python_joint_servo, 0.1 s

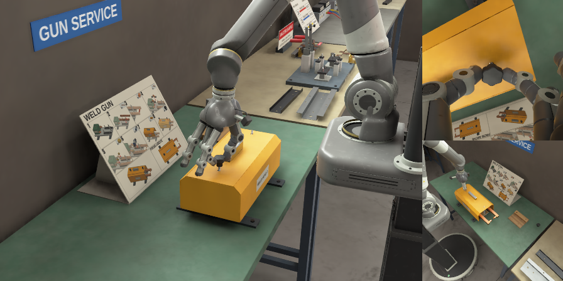R joints 5 11 19 133 -15 39 -51, 436 96 188, 4 3 -100, 52 85 5, 26, tips 0 -27 175, 30 95 176, 0 23 177, -30 99 175. Torso joints 860. Base. Camera 20 1340 851, 30 -85 -42, -94 -34 0
arm.servo_j([0.085, 0.200, 0.340, 2.319, -0.257, 0.688, -0.887])
arm.gripper.move(0.026)
arm.move_thumb(0.000, -0.027, 0.175)
arm.move_index(0.030, 0.095, 0.176)
arm.move_middle(0.000, 0.023, 0.177)
arm.move_ring(-0.030, 0.099, 0.175)
torso.move(0.860)
base.move(0.000, 0.000, 0.000)

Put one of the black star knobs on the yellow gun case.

arm.servo_j([0.083, 0.207, 0.339, 2.321, -0.259, 0.678, -0.880])
arm.gripper.move(0.012)
arm.move_thumb(0.000, -0.006, 0.167)
arm.move_middle(0.000, -0.008, 0.164)
arm.move_ring(-0.030, 0.098, 0.175)
